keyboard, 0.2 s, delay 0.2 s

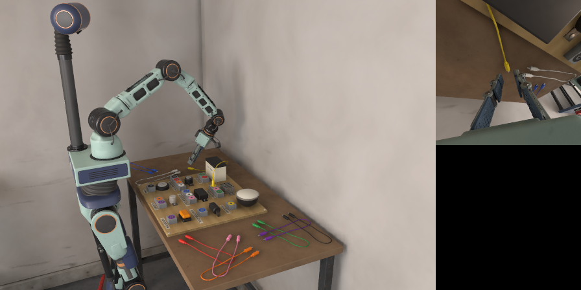R -142 814 1980, -47 86 18, -37 -1 -93, 29. Base. Camera 873, 0 35 94, 100 1 0

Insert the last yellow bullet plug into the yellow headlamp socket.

-
